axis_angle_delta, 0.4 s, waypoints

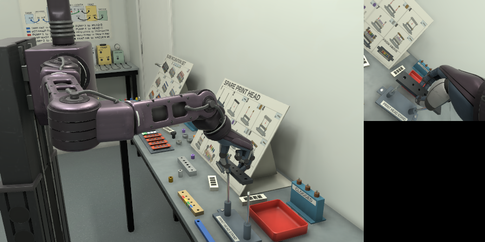R 490 -297 170, 0 0 -100, 96 26 0, 21, tips 12 22 104, 20 55 105, 5 56 105, -9 36 47, -18 35 43. Base. Camera 315 -1054 559, 6 94 -33, 100 -7 -3

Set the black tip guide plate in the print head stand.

position: 0.2 -0.8 -1.1; rotation: -0.60 -0.37 -0.71 0.3; gripper: 0.6; thumb: 0.3 2.3 -0.8; index: -0.1 -1.2 -0.4; middle: 0.0 -1.1 -0.4; ring: 0.0 0.0 0.0; little: 0.1 -0.1 0.1
base: 0.0 -0.1 0.0
